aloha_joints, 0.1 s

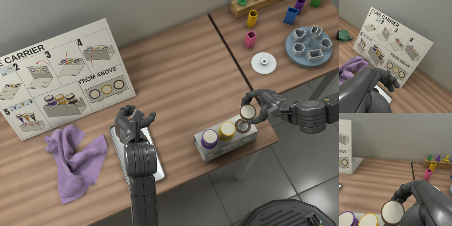R joints 86 18 -75 109 45 -85 113, 491 77 1018, 11 52 -85, 97 -25 -3, 43, tips 15 17 124, 24 76 125, 6 75 125, -10 43 56, -22 42 51. L joints 71 63 -37 94 67 -75 89, 591 380 1118, 45 -62 -64, -67 -71 22, 50, tips 15 -15 124, 24 -79 125, 6 -79 125, -10 -40 66, -21 -39 60. Torso joints 263. Base. Camera 191 401 2067, 36 -9 -93, -41 -91 -7
[1.248, 1.108, -0.649, 1.636, 1.165, -1.309, 1.559, 0.52, 0.015, -0.015, 0.124, 0.024, -0.079, 0.125, 0.006, -0.079, 0.125, -0.010, -0.040, 0.066, -0.021, -0.039, 0.060, 1.507, 0.315, -1.310, 1.910, 0.787, -1.483, 1.966, 0.45, 0.015, 0.017, 0.124, 0.024, 0.076, 0.125, 0.006, 0.075, 0.125, -0.010, 0.043, 0.056, -0.022, 0.042, 0.051, 0.263, 0.000, 0.000, 0.000]

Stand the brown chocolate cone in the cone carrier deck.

[1.247, 1.107, -0.649, 1.636, 1.165, -1.309, 1.560, 0.52, 0.015, -0.015, 0.124, 0.024, -0.079, 0.126, 0.006, -0.079, 0.126, -0.010, -0.040, 0.066, -0.021, -0.039, 0.060, 1.495, 0.319, -1.316, 1.914, 0.774, -1.476, 1.970, 0.30, 0.016, 0.028, 0.122, 0.023, 0.069, 0.124, 0.006, 0.068, 0.123, -0.010, 0.043, 0.056, -0.022, 0.042, 0.051, 0.263, 0.000, 0.000, 0.000]
